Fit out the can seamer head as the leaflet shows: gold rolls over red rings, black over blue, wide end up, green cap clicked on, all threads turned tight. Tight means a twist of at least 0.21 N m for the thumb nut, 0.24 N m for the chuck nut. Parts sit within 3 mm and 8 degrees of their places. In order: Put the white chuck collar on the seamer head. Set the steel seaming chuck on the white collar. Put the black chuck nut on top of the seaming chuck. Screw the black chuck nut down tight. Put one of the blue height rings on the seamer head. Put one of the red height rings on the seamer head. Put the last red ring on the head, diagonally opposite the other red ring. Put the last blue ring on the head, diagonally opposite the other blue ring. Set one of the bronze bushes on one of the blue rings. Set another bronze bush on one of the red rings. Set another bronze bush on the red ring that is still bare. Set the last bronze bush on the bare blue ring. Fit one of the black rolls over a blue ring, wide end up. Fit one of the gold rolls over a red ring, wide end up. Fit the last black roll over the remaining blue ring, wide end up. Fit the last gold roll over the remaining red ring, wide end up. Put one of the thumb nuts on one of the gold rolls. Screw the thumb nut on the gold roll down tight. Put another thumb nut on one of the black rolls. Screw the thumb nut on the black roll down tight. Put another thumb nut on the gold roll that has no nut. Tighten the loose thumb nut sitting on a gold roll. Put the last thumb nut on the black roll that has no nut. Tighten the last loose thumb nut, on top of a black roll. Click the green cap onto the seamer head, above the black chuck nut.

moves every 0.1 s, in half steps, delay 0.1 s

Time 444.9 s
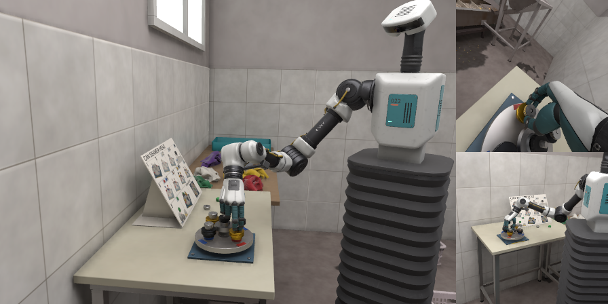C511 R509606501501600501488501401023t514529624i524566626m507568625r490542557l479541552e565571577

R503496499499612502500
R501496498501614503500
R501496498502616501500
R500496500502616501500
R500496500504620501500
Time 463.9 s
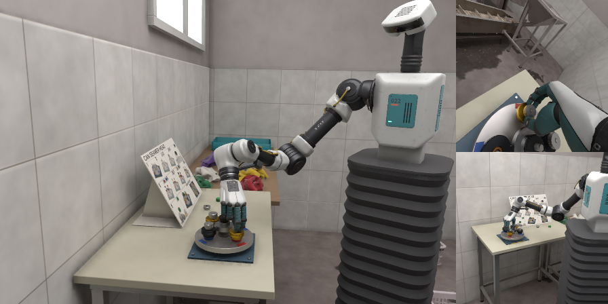C511 R509606501500600501510501401023t513529624i524566626m506567625r490540561l479540555e562569574

R503498497499612502500
R503498499499614502500r500501497l500501498
R503498499499614502500
R503498499499616502500
R502498501502618501500t505511497r499501499l500501499
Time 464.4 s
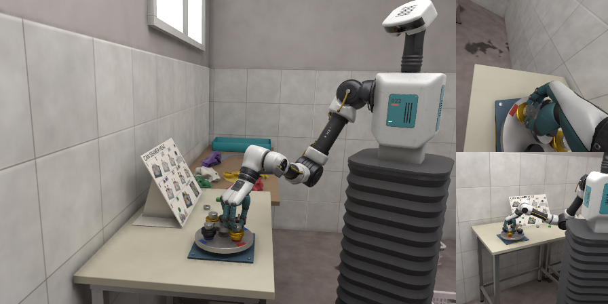C511 R509606501501600500417501444023t512528624i524566625m507566625r490541557l479540552e583582568

R503498499502622501500
R503498499502626501500
R502496501501628503500r500502499
R503496499501628503500t508511498
R501496498504628501500
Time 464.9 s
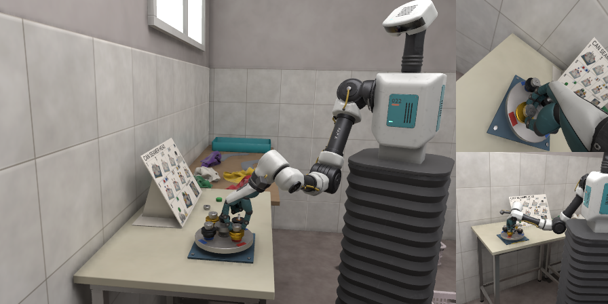C511 R509607501502600499411502545022t512529624i524566626m507565625r490543556l478541551e588578543

R501492498504606501500t506507499i499496499m499497500
R501490503502520501500t500502500i500499500m499499500r500499500
R503486503499432502500t498499499i500502500m500500499
R505482504497388501500t498497500i500504500m501502499
R503482503499376502500t498495499i500505500m501505499
